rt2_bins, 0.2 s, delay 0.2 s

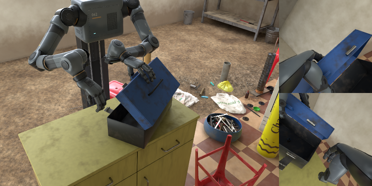R 595 -324 224, -1 0 -100, 91 41 -1, 43, tips 17 17 123, 26 77 125, 6 77 125, -15 77 121. L 596 -70 260, 45 13 -88, -85 -23 -47, 96, tips 17 13 122, 29 -103 124, 6 -107 125, -18 -107 121. Camera 1428 -701 884, -67 50 -55, 59 81 2

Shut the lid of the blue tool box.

0 128 127 128 128 128 128 141 128 128 128 128 128 128 128 128 128 128 128 128 116 123 108 132 115 125 0 128 128 128 128 128 128 128 128 128 128 128 128
